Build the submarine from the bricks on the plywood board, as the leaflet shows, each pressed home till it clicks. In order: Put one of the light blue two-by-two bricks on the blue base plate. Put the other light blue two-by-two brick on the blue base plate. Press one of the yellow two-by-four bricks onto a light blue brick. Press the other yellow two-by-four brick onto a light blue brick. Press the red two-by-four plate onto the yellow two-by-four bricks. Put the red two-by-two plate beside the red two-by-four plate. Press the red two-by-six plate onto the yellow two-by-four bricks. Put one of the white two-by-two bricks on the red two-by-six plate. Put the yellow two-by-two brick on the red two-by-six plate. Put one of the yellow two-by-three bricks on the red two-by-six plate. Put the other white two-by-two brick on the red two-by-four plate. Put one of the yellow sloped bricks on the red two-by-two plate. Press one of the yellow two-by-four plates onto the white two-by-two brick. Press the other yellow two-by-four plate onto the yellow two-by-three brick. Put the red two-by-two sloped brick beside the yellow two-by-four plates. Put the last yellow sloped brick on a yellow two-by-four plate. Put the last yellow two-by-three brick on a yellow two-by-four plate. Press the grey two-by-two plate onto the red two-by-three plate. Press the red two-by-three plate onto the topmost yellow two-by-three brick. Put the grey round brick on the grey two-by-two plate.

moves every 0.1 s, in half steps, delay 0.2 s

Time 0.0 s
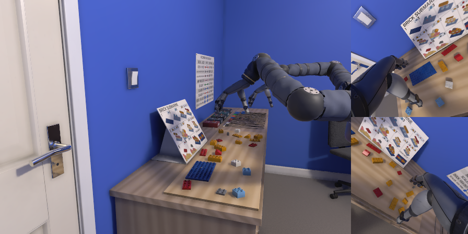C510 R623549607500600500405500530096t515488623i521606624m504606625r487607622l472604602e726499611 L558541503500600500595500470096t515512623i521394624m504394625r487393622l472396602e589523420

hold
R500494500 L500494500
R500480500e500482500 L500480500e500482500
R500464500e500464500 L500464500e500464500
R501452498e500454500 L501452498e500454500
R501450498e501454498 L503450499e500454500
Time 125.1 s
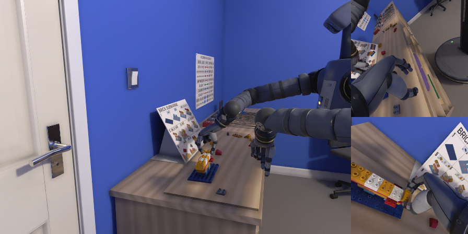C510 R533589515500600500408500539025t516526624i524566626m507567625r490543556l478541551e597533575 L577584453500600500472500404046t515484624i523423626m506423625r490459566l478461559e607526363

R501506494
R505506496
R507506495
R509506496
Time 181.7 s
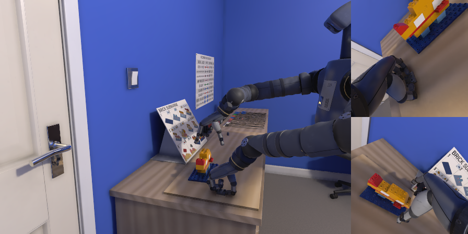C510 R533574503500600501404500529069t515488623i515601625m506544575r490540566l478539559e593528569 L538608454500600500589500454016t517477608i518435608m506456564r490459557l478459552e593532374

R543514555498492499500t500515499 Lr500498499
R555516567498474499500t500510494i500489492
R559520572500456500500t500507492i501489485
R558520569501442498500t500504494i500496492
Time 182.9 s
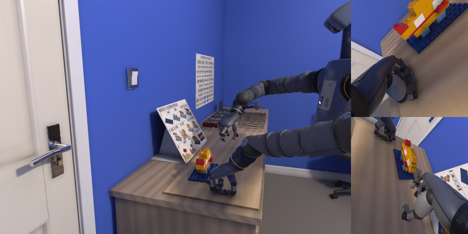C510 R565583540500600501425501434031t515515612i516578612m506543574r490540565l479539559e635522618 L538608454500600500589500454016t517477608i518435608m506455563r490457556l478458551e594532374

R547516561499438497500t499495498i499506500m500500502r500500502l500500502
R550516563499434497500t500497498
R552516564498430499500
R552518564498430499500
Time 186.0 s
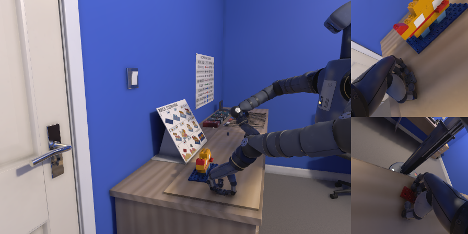C510 R609608593500600500574500432021t516522606i517572608m506544574r490540566l479539560e655526624 L538608454500600500589500454016t517477608i518435608m506455563r490457556l478458551e593532375

Ri500495500
Rt500496500i501495500
Ri501495500
Ri501495500
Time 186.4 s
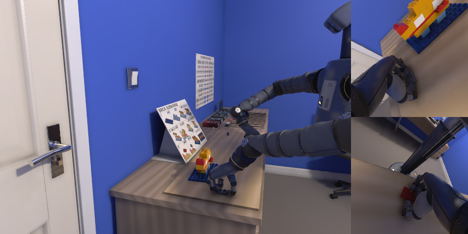C510 R609608593500600500574500432018t516522606i517567608m506543574r490540566l479539560e655526624 L538608454500600500589500454016t517477608i518435608m506455563r490457556l478458551e593532374

Ri500495500
Ri500495500
Rt500502500i500498499
Rt500507499i501496498m500500498r500500497l500500498
Rt501511497i502492495m500500497
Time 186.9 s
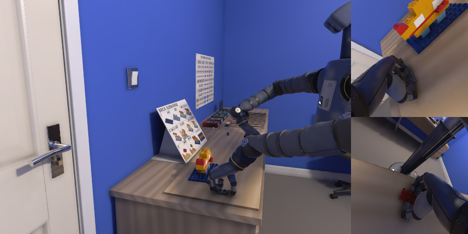C510 R609608593500600500574500432019t516519606i518562608m506543574r490540566l479539560e655526624 L538608454500600500589500454016t517477608i518435608m506455563r490457556l478458551e593532374

Rt501511497i502491495m500500497r500500497l501500497
Ri502489494m500500497r500500497l501501497
R501500498t500508496m500500497r500500497
R494478490m500500497r500500497l500500498
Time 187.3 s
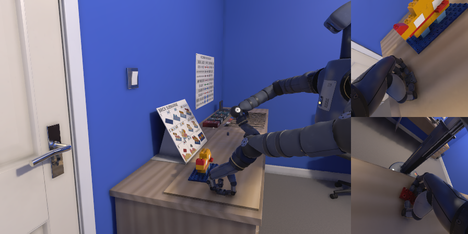C510 R609608593500600500574500432016t517523607i518565608m506544571r490540563l479540557e655525624 L538608454500600500589500454016t517477608i518435608m506455563r490457556l478458551e593532374

R483450480500502500500t499507496m500500497r500500497l500500498
R462444460500518500500
R442454438501536498500m500500497r500501497l500501498
R435466427501552498500e464496492
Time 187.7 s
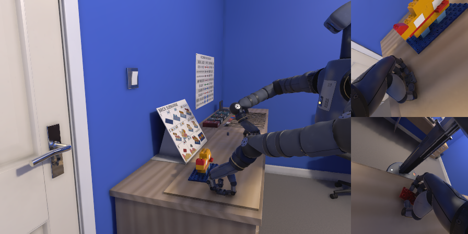C510 R605599588500600500570500428016t518523608i518565608m506544567r490540559l479540554e654524624 L538608454500600500589500454016t517477608i518435608m506455563r490457556l478458551e593532374

R433474426501564498500m500500497l500501498e472494494
R436480428499570497500i501488495m500501498r499501498l500501498
R436482428499572497500 Lt498492495i501511495
R434482429500572500500
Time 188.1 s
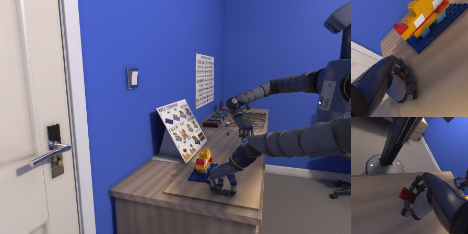C510 R591593572502600501532500405016t518523608i518565608m506544564r490541557l478541552e648524623 L538608454500600500589500454016t517477608i518435608m506455563r490457556l478458551e593532374

R434482429500572500500t498507496i502487494m500501499r500502499
R435482427498572499500e475494491
R436484428500572500500e467486489
R437486431500570500500e458486485
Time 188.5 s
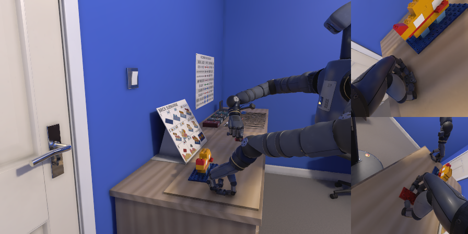C510 R577589556504600500479500402017t517524608i517565609m506545563r490543556l478542551e643523621 L538608454500600500589500454016t516476607i517435608m506455563r490457556l478458551e593532374

R441484432500566500500e455486483
R442482435499564502500e448492475
R443484436499562502500e448512470
R443486433497564501500e445538462
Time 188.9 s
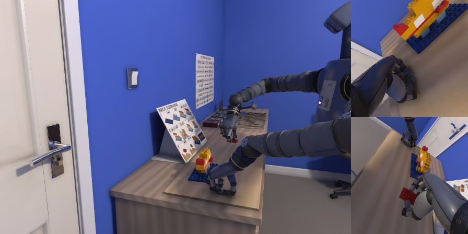C510 R565585542505600498434501425017t517524608i517565609m506545562r490543556l478542551e632521617 L538608454500600500589500454016t516476607i517435608m506455563r490457556l478458551e593532374

R439484431497568501500e433544447
R435482430499572502500
R434482429499574502500
R434482429499572502500
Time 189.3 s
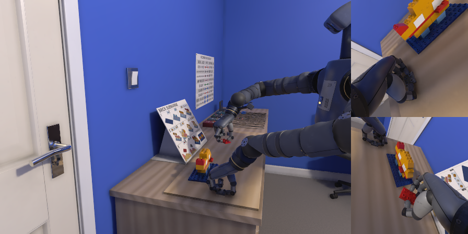C510 R552582527503600494406501466017t517524608i517565609m506545562r490543556l478542551e618528606 L538608454500600500589500454016t516476607i517435608m506455563r490457556l478458551e593532374

R435482427500572500500
R434486424500566500500e421502379
R429488420501554503500e433496374
R436500428502536501500e453498389
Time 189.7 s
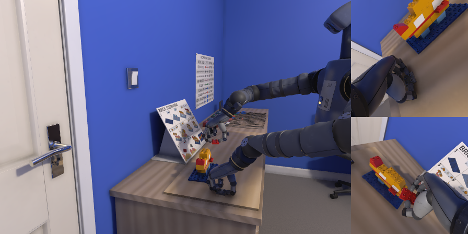C510 R538578510500600491401501517017t517524608i517565609m506545562r490543556l478542551e600531583 L538608454500600500589500454016t516476607i517435608m506455563r490457556l478458551e593532374

R453518448502518501500
R472526472
R487518491
hold
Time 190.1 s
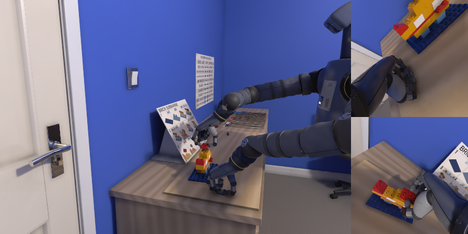C510 R527580498498600492406501534017t517524608i517565609m506545562r490543556l478542551e593531564 L538608454500600500589500454016t516476607i517435608m506455563r490457556l478458551e593532375

Rt498507496i503488494
hold
hold
R501504498494496503500i502487493
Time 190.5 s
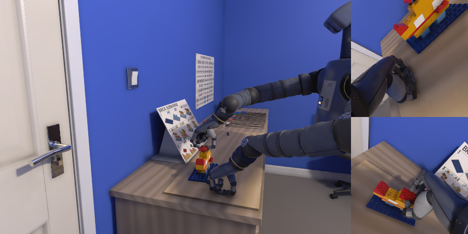C510 R527581498497600492406500534016t516524608i518565609m506545562r490543556l478542551e593532564 L538608454500600500589500454016t516476607i517435608m506455563r490457556l478458551e593532374

R504506497488494505500
R502510501
R500512500
R496510498
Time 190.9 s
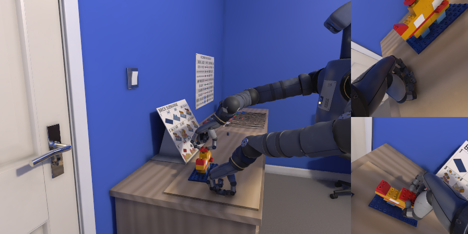C510 R527582498495599487405500531016t516524608i519565609m506545562r490543556l478542551e594534567 L538608454500600500589500454016t516476607i517435608m506455563r490457556l478458551e593532374

R495508497t500506496i500488494
R496508503
R498508508
R501508507
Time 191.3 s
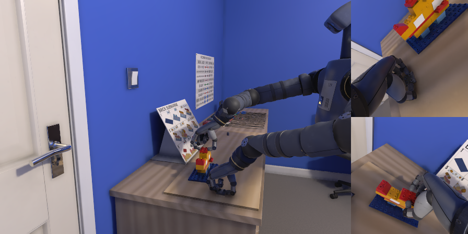C510 R527582498495599487405500531016t515524607i518566609m506545562r490543556l478542551e594534567 L538608454500600500589500454016t516476607i517434608m506455563r490457556l478458551e593532375

R504506502
R502506496
R499506493
R497506494
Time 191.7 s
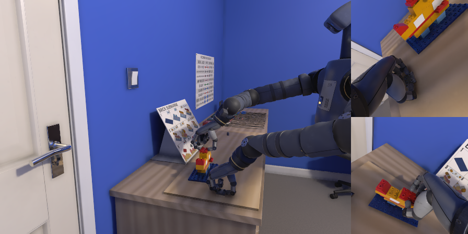C510 R528582498495599487405499531016t516524607i517566609m506545562r490543556l478542551e594534567 L538608454500600500589500454016t516476607i517434608m506455563r490457556l478458551e593532374

R493506496
hold
hold
hold
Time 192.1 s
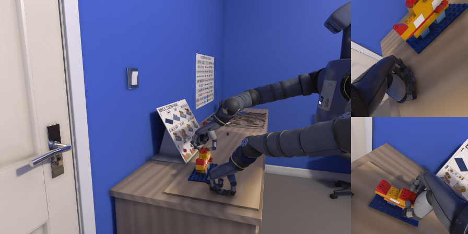C510 R527582498495599487405499531017t516524607i517566609m506545562r490543556l478542551e594534566 L538608454500600500589500454016t516476607i517434608m506455563r490457556l478458551e593532375

R499504497t500505497i502490496
R498502499t500502499i501497499
Rt500499500i500501500
R499500497501500498500t500497500i500502500
R498490495514500494500t499496500i499504500
R497478494525500491500t499495500i499505500
R497482496519500494500t500498499i499506499m500499505r500498504l500498504
